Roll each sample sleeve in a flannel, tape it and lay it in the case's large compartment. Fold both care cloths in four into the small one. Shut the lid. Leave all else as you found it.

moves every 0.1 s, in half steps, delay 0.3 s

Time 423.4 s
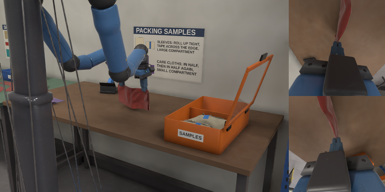C515 R504605658510599509569487571002e475563578 L470605689510599510432514428002e406560630

R504496470506522494500 L536496494506522492500
R504496470504522492500 L536498494506522492500
R502498472504522492500 L535498492504522492500
R502500474502522494500 L533498490504522494500
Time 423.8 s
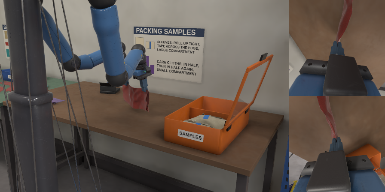C515 R504604651517598511579480558002e472566571 L477603688517598512422521442002e407560630

R502502474502522494500 L531500488502522494500
R502504472503522492500 L531502488502522494500
R500502474503522492500 L533504486503522492500
R500504474500520494500 L533504486503520492500
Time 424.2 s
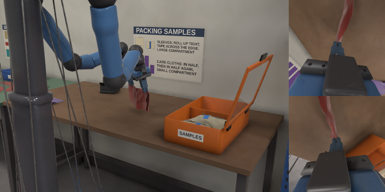C515 R505603645524597511587474543002e470568565 L485603687524596513414527457002e409559629

R502506476502520494500 L533504486502520494500
R501506478502520494500 L533504486502520494500
R501504486500512496500 L521504489502512496500
hold
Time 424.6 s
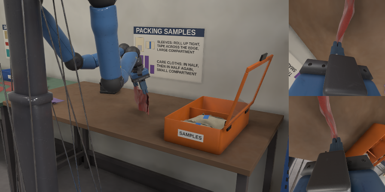C515 R505604639530595508591469527002e468569560 L492604684531595510410532472002e411558629

R498500498
hold
hold
hold
